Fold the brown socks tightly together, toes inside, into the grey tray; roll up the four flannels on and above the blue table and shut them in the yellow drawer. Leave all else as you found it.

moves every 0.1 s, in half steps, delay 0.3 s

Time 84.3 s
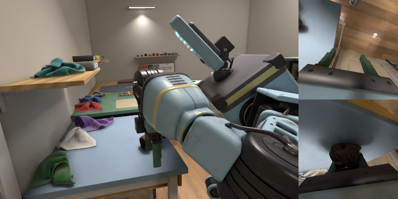C515 R494601425455580459567500426039e520553524 L499575361499600500526501403076e536543297

R500500500500500500497
hold
R500500500500500500497
hold
R500502500500500500497
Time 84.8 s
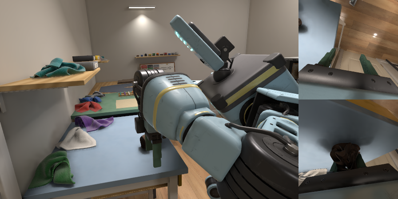C515 R495601425455580459567500426035e520553524 L499575361499600500526501403076e536543297

hold
R500500500500500498497
hold
hold
hold
hold
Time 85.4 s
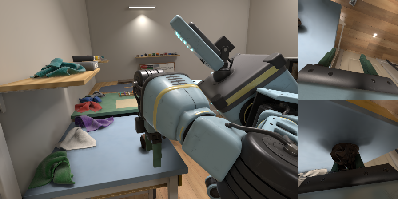C515 R495601425456580459567499426030e520553525 L499575361499600500526501403076e536543297

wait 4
R500488498
R500472498
R502454500500500500497
R500440502500502500500
R497438507500508502500
R494444513500516502500
R491452526500520500500
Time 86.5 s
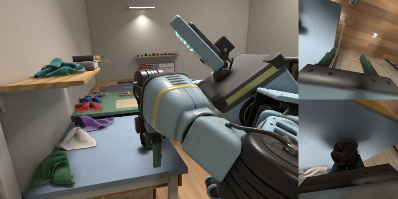C515 R495595424456580459567499426029e520549524 L499575361499600500526501403076e536543297

R486456541500522500500
R483462552500524500497
R482466556498522502500
R481468559498520502500e525482536
R481472559500520500500e525480534
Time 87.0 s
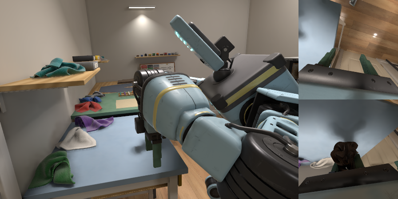C515 R492579432449580468554500416028e523539528 L499575361499600500526501403076e536543297

R483472558500520500500
R483470558500522502500
R485470558500522502500
R485468558500524502500
R484470556500526502500
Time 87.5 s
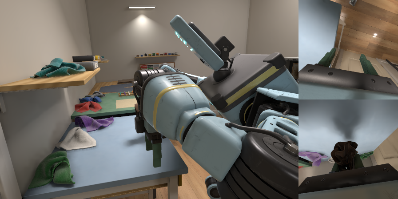C515 R487571448443579477536500407027e530535537 L499575361499600500526501403076e536542297

R486468556500526502500
R486470556500524502497
R488472555498524502500
R488472557498526502500e521484514
R488474555500526502500
